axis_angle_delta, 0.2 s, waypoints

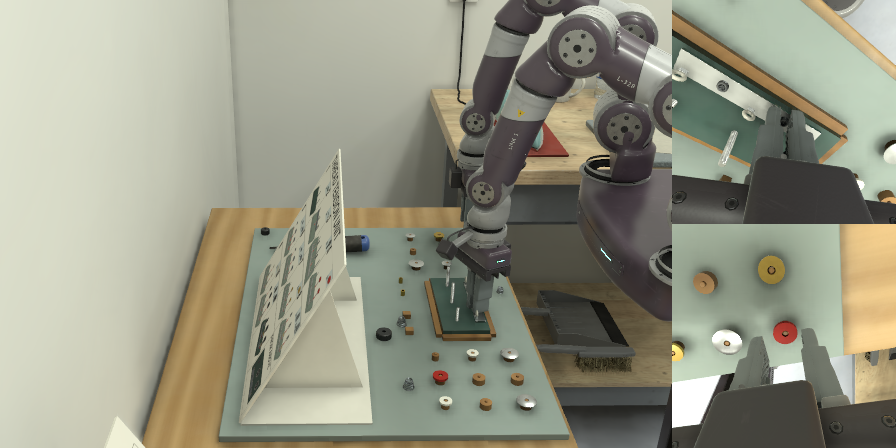R 317 -263 59, 0 0 -100, 0 -100 0, 32. L 347 35 43, 1 0 -100, -42 91 0, 8. Base. Camera 603 1219 781, -1 -90 -44, -100 1 0

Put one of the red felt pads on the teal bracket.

right position: 0.0 -0.1 0.0; rotation: -0.06 -0.83 -0.55 0.2
left position: 0.0 0.0 0.0; rotation: 0.00 0.00 -1.00 28.5; gripper: 0.0
base: 0.0 0.0 0.0
